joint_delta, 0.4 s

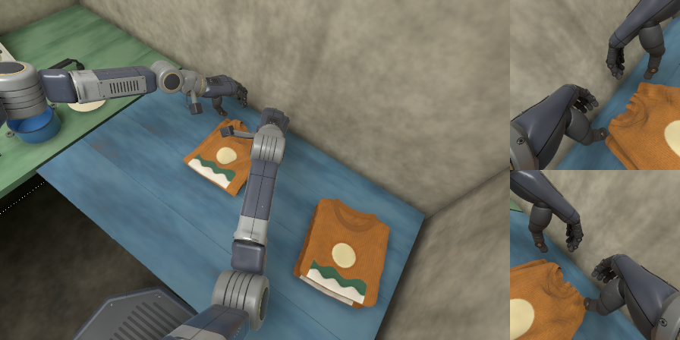R joints 0 44 -25 60 17 -43 4, 706 -20 877, 32 17 -93, 88 30 36, 46, tips 15 17 124, 21 77 125, 4 78 126, -13 78 122, -27 80 109. L joints 27 72 -91 51 94 -21 -20, 725 105 874, 29 -20 -94, -79 50 -35, 46, tips 15 -16 124, 21 -77 125, 4 -78 125, -13 -78 122, -28 -80 109. Torso joints 561. Base. Camera 187 -232 1531, 50 21 -84, 53 -84 11

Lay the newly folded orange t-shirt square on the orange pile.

R494431500651380361658499t500500500m500500500r500500500l500500500 L578534456629469443580500t500500500i500500500m500500500r500500500l500500500 B500500500
